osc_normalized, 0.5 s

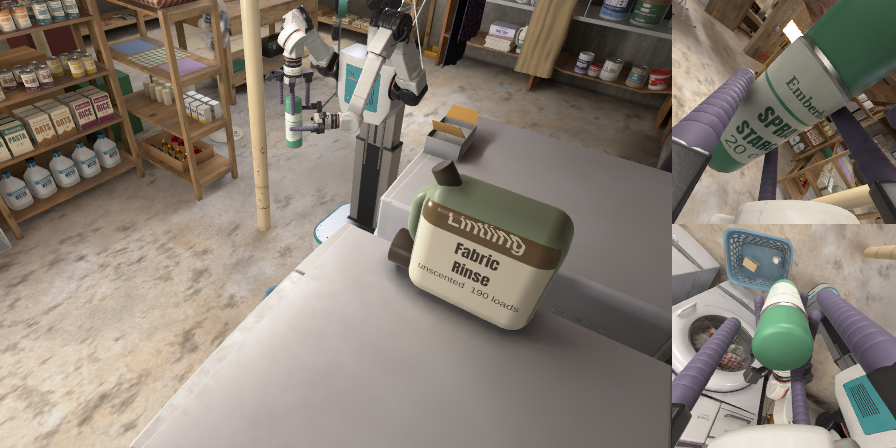R 656 23 1366, 0 0 -100, 11 -99 0, 100. L 654 6 1289, 70 -71 0, -35 -35 87, 93. Camera 1839 1032 2111, -63 -42 -65, -59 81 5

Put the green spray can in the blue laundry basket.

[0.004, 0.003, -0.001, 0.000, 0.003, 0.000, 0.43, 0.000, 0.000, 0.000, 0.000, 0.000, 0.000, -0.43]
